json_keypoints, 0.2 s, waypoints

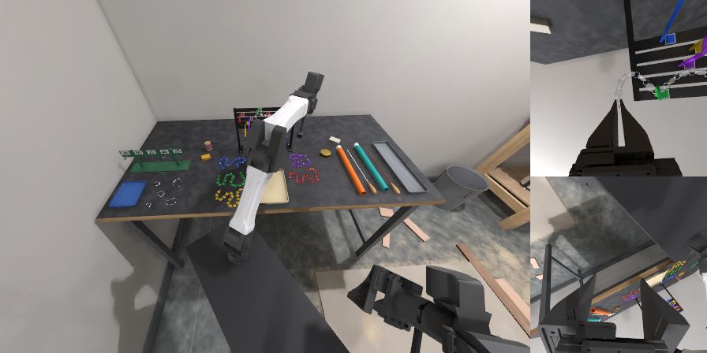R 246 -26 949, 12 60 -79, -56 70 44, 75. L 616 595 1090, 64 67 -38, -72 70 2, 6. Camera 1 63 1505, 40 54 -74, 80 -60 0
{"right": {"points": [231.8, -97.2, 1044.3, 272.3, -58.8, 927.9, 219.2, 7.7, 970.2]}, "left": {"points": [539.6, 514.8, 1135.5, 607.1, 604.1, 1090.3, 625.6, 586.2, 1089.9]}}

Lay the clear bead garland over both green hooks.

{"right": {"points": [231.7, -97.2, 1044.3, 272.2, -58.8, 927.9, 219.1, 7.7, 970.1]}, "left": {"points": [537.2, 508.4, 1098.1, 602.5, 587.9, 1035.3, 618.6, 571.4, 1035.2]}}
